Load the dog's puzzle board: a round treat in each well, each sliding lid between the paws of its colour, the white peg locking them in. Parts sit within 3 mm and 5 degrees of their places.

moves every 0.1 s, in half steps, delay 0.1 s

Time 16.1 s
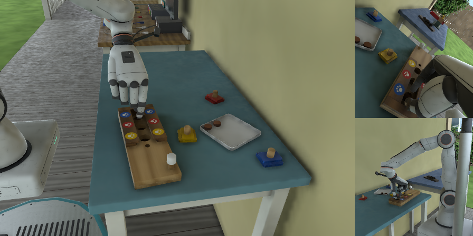C533 R471607432499600500530500405008t522547676i522589678m509564590r486561581l468559573e383496407

R500490500t499488501i500505500m500501506r500499506l502496505
R500482500t499488501m499501506r500499504l501499507
R506472500t500489501m499501505r500500503l501500505
R530464499t500498501r500500503l500501504
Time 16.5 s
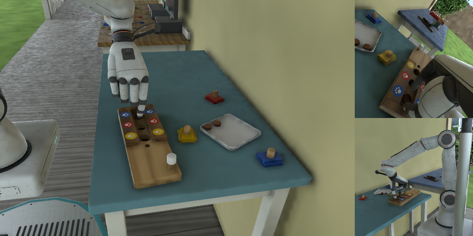C533 R472604432499600500530500405024t521534676i522596678m509563598r486559587l469555580e382496406

R559464499t500504500m500500503r500500503
R581478498500502500500t500505500m500500503r500500503l501500502
R593492496
R596502497m500500502r500499502
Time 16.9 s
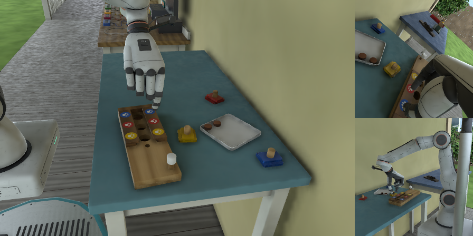C533 R486598432498600500530500404022t521536677i522596678m509563602r486559591l470556584e388497410

R596506497m500499502l500500501
R598508498r500499502
R598512498m500499502
R596518497m500500501
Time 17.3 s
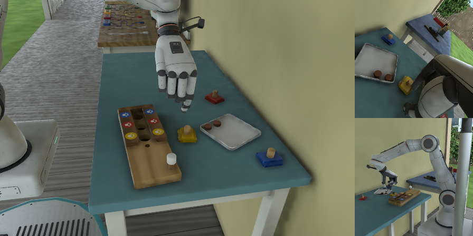C533 R507599432498600500529500404021t521537677i522596678m509562605r486557594l470556585e405502417

R595522495
R586526498502502496500
R576528499
R555522500
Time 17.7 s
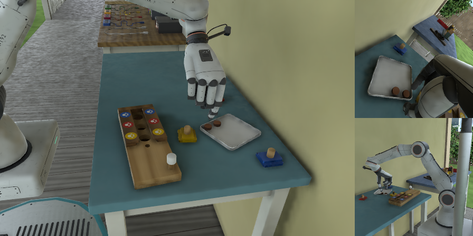C533 R527605432498600500528501404021t521537677i522596678m509562605r486557594l470556585e421512421

R534514498
R516506499
hold
hold
